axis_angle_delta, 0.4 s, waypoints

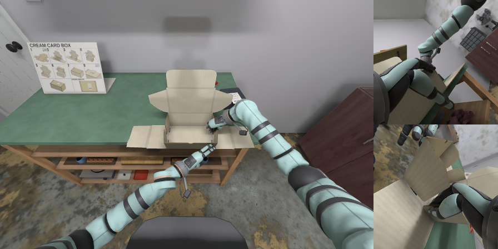R 545 -120 853, 26 0 -97, -1 100 0, 0, tips 11 30 104, 17 40 104, 4 40 104. L 400 -79 859, 49 -60 -63, -40 48 -78, 81, tips 13 11 103, 18 -89 104, 4 -89 106. Base. Head 1 44. Camera 126 1 1390, 65 1 -76, 1 -100 0

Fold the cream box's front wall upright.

right position: 0.0 0.0 -0.1; rotation: 0.08 0.02 -1.00 0.3; thumb: 0.5 1.7 -0.7; index: 0.0 -0.5 -0.2; middle: 0.0 -0.9 -0.5
left position: 1.4 -0.2 0.7; rotation: 0.56 0.47 0.68 6.2; gripper: 8.0; thumb: 0.0 -0.1 0.0; index: 0.1 0.0 0.0; middle: -0.1 -0.1 0.0
base: 0.0 0.0 0.0
